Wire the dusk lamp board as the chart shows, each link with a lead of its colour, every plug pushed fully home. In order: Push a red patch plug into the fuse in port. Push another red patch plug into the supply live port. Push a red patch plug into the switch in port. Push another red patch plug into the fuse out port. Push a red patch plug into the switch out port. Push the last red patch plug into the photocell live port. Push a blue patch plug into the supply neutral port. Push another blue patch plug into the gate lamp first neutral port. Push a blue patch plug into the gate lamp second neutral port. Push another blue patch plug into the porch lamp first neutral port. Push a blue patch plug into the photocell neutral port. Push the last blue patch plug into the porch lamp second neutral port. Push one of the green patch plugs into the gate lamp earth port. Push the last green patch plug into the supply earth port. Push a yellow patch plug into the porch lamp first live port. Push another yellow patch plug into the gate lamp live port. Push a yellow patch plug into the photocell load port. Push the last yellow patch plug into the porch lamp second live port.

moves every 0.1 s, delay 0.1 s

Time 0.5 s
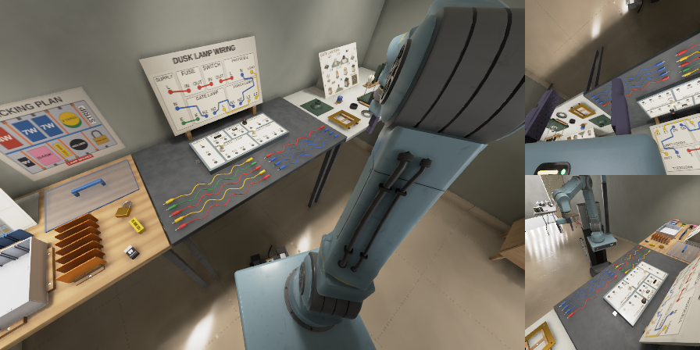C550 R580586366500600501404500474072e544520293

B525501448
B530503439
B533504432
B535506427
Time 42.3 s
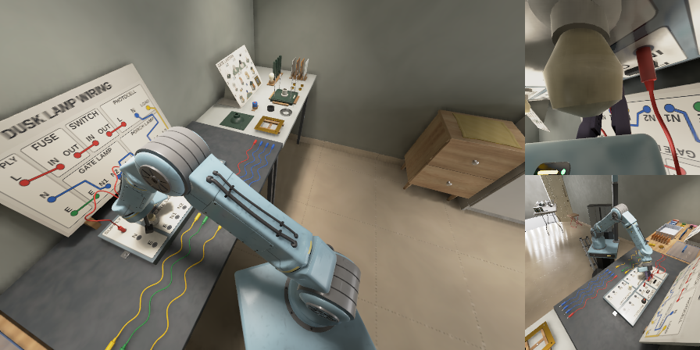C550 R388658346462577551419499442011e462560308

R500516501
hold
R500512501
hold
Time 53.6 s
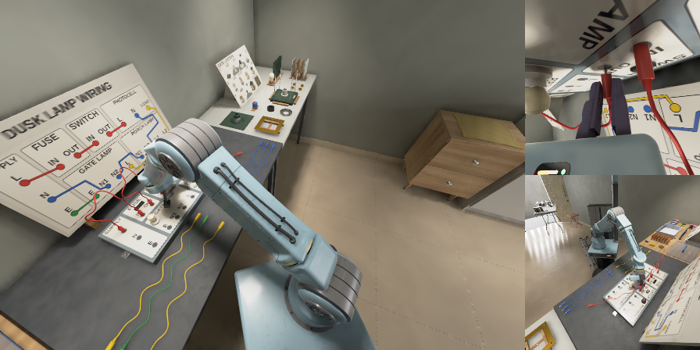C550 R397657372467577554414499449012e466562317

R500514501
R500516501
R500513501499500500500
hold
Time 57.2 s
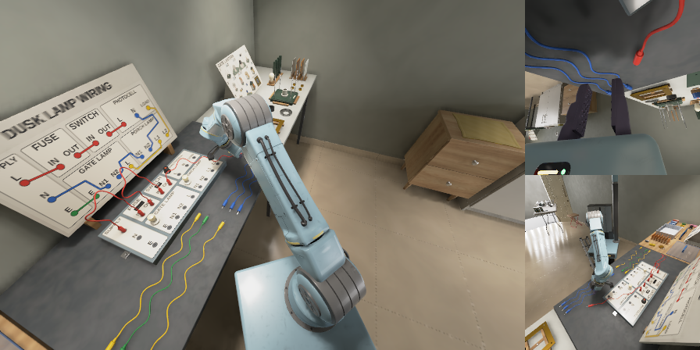C550 R468655416531590529431500573027e491565345

R495513530499512502500
R494513521500509502500
R495511513500505501500
R498506506500502501500
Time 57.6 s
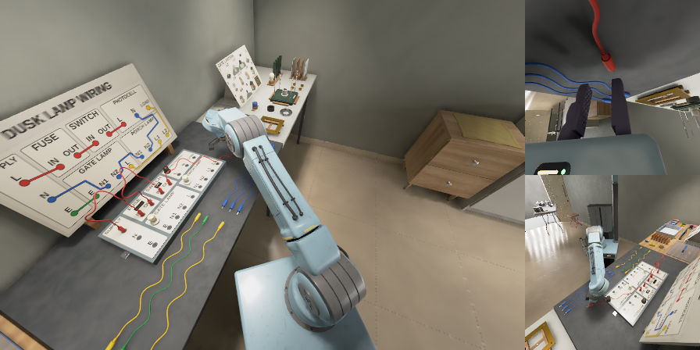C550 R466661429533592521447500585027e489583354

hold
hold
hold
hold
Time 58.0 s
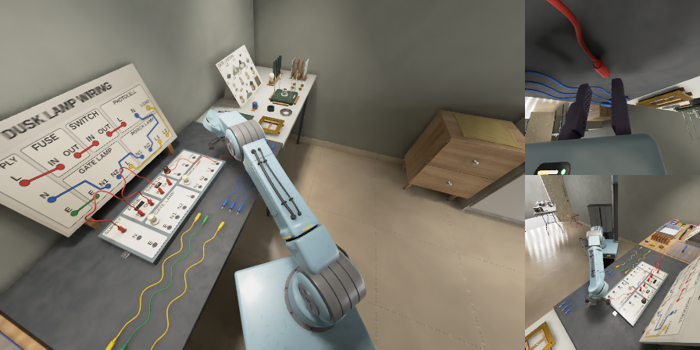C550 R466662430533592520448500586027e489587355

hold
R500507500500497500500
R501514499500495501500
R502516499499496501500
R501514499499497501500
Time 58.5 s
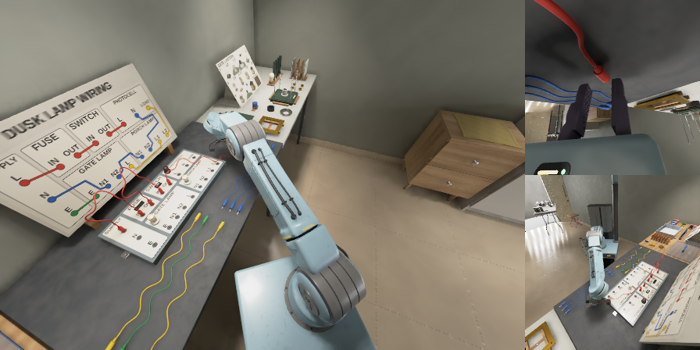C550 R466665430532593521445500584027e489587355

R500511500
R500507500
hold
hold
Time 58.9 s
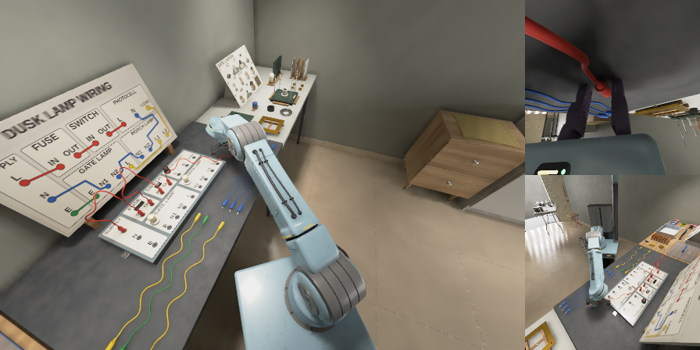C550 R466670430530593521443500582027e489588356

R500502500500500500473
hold
hold
hold
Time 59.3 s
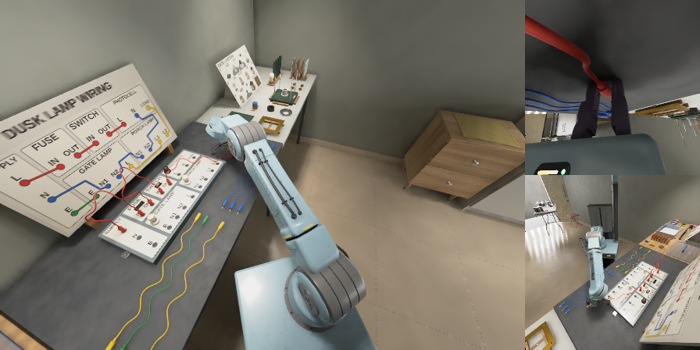C550 R466670430530593521443500582012e490588356

hold
hold
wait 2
R500492500498500503500
R499481499496501506500
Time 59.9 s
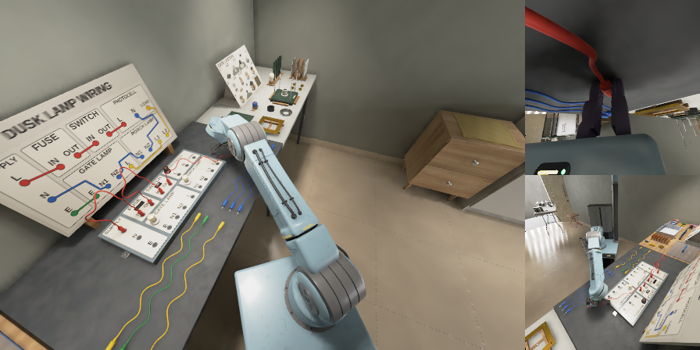C550 R466670430530593521443500582012e490588356

R498471498493501510500
R496468497490501514500
R494465496489502516500
R491464494490502516500
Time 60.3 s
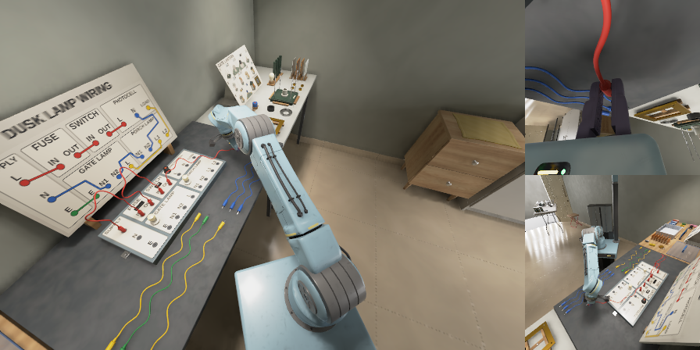C550 R465659429516598511444500583012e496582357

R486465492490502516500e519492504
R484467490490502516500
R481469488490502516500
R476470485490502516500
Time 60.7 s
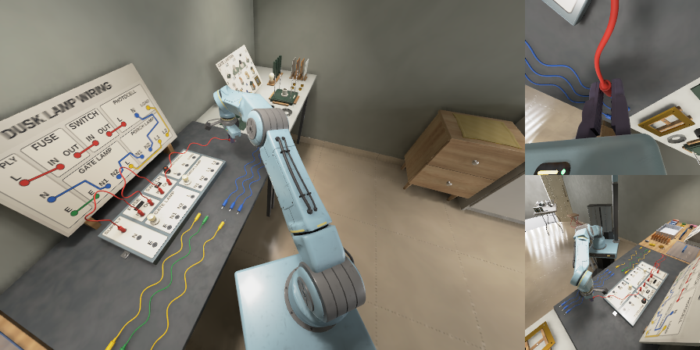C550 R460643426493600496447500585012e504578359

R472473482490502516500
R469477480490502517500
R466480478491502517500
R462483477491502516500
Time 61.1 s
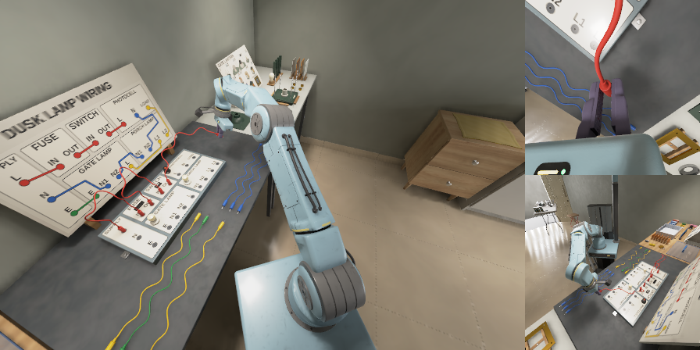C550 R448631418469593482450500586012e507575359

R458488474491502516500
R457493473491503517500
R455498472492503517500
R454505471492503516500e501506503
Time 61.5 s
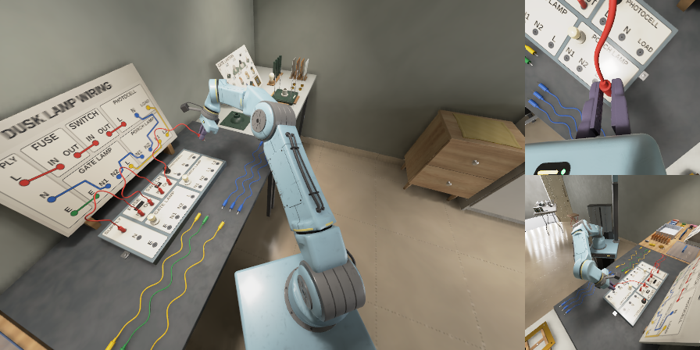C550 R430625407446579471453500588012e508573358

R455515472493503515500e501512506
R460523474493503514500
R466532478494502512500
R473540483495502511500
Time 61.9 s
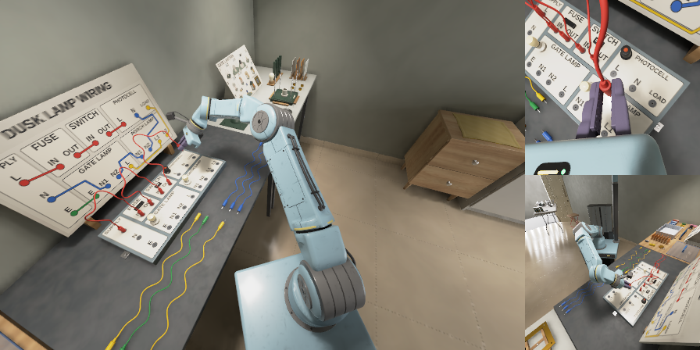C550 R411630394429561466457500590012e507578360

R483541489496503510500
R492537494497502508500
R497531497498501505500
R499523499
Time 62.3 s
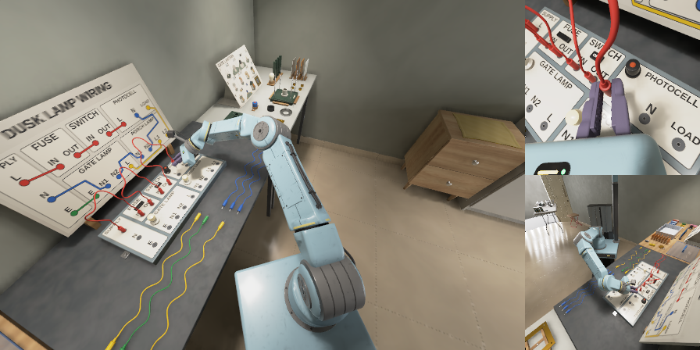C550 R402646389420548464460500591012e507591365

R500512499
hold
hold
hold
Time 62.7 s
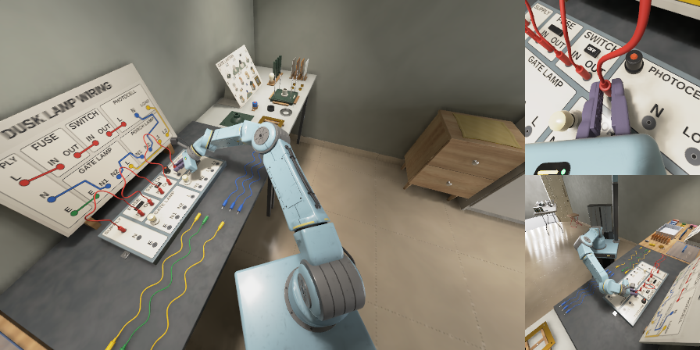C550 R402652388419546464460500592012e507596366

R500503500
R500505500500501500500
R500506500
R501506500
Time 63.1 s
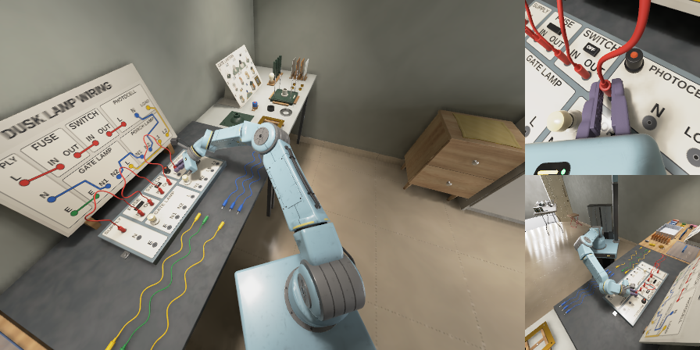C550 R402654388419546465461500592012e507597366

R500507501
R500507501
hold
R500503500
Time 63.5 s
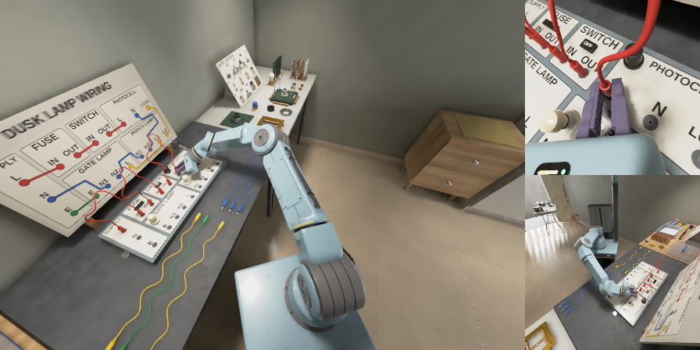C550 R402656389418546465461500592012e507598367

hold
hold
R500508500
R500513500
R500515500
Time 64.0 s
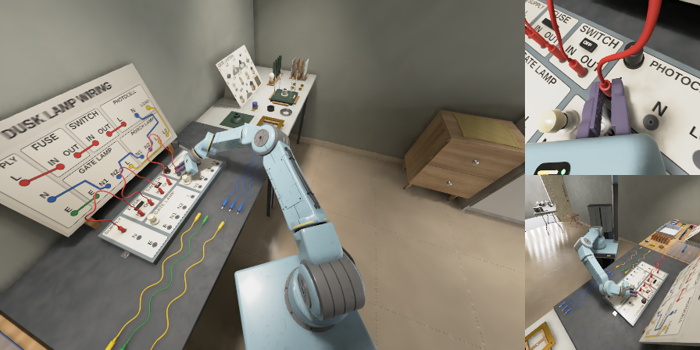C550 R402657389418546465461500592012e507599367

R500515500
R500512500
hold
hold
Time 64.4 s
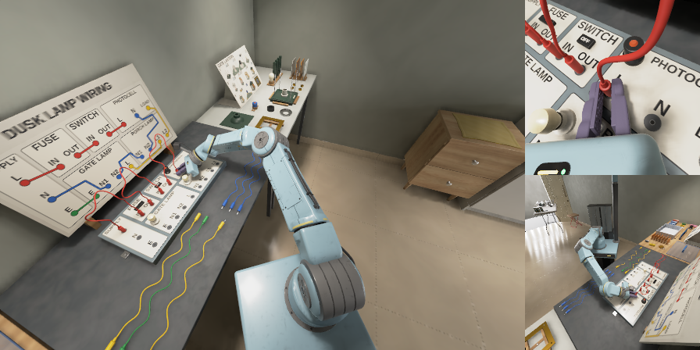C550 R402659389418545465461500592012e507601368

R500511500
R500507500500500499500
R500502501500500500515
hold
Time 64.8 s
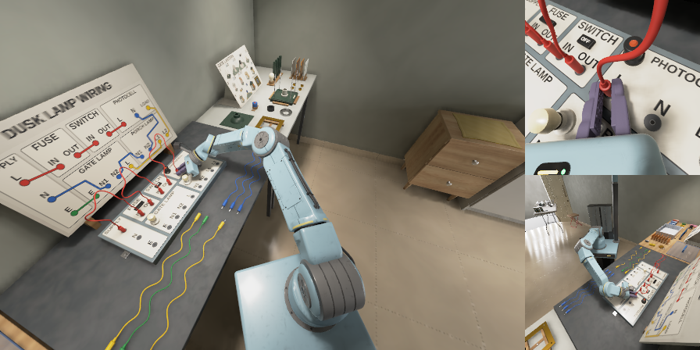C550 R402659389418544465461501592012e507601368

R500501501
R500499500
R501499501
R504497505
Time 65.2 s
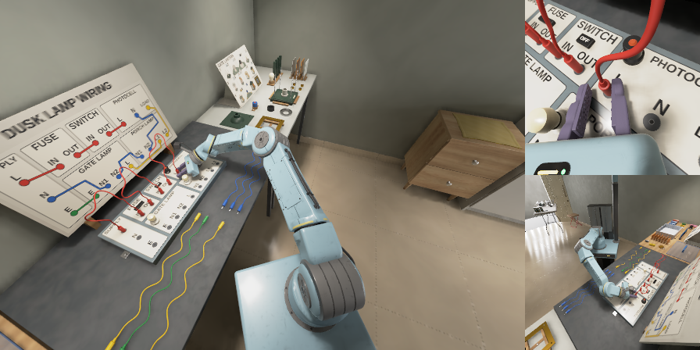C550 R402659389418545465461500592027e507601368

R509492509
R519485511501496498500e510491501
R529480509502492496500
R537480501503488494500
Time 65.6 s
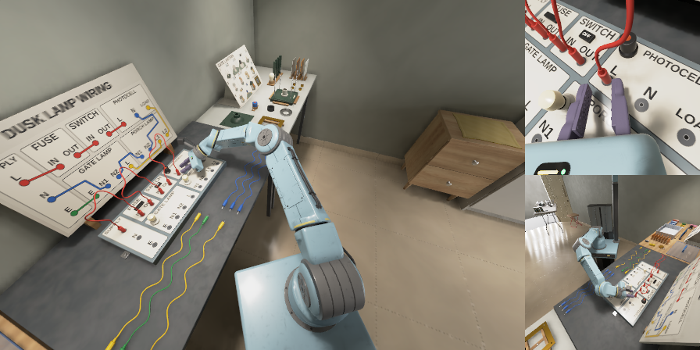C550 R409654393420547462457500590027e510599368

R542484491504485493500
R542490481504484492500
R541496474505484492500
R539501468505484493500
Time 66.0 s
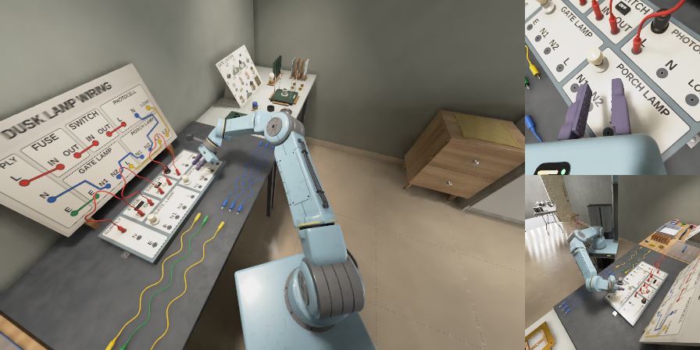C550 R426648388435557450439500579027e517588367

R537503466505484494500
R535506464506484494500e514477492
R533509463507483494500e511478491
R532511463507483494500e508479490
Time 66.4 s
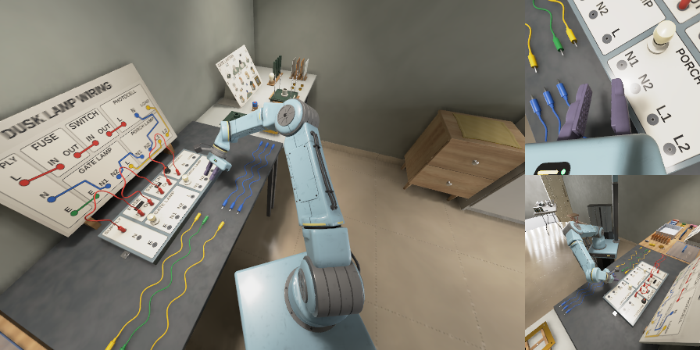C550 R442650373453567443422499563027e524576363

R530513463507484494500
R526515467506486495500
R521515473505488497500
R514515482504491498500
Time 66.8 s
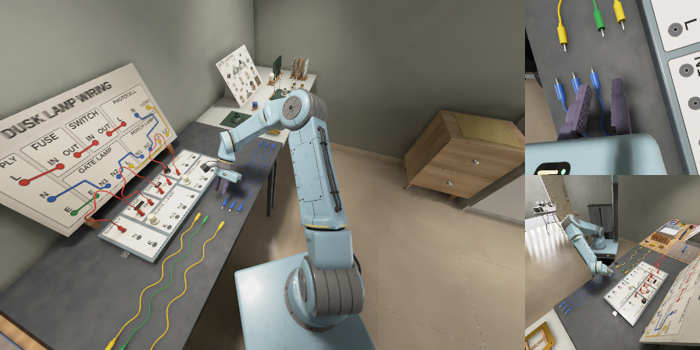C550 R454656358471576442410500544027e527567359

R508514490502495498500
R503509495501497499500
R501503498
hold
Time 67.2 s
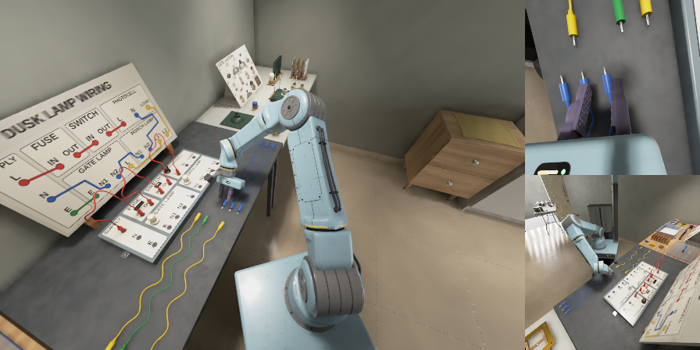C550 R458661354476578442407500538027e526567359

hold
R500507500
R501514500500499500500
R501516501
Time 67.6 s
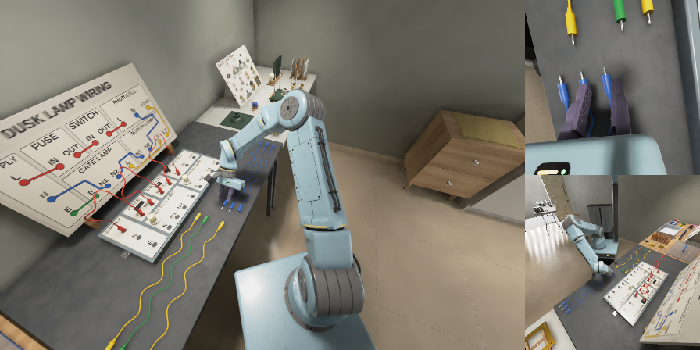C550 R458663354477578442407500537027e525567359

R500514501500499500500
R500511500
R500507500
hold
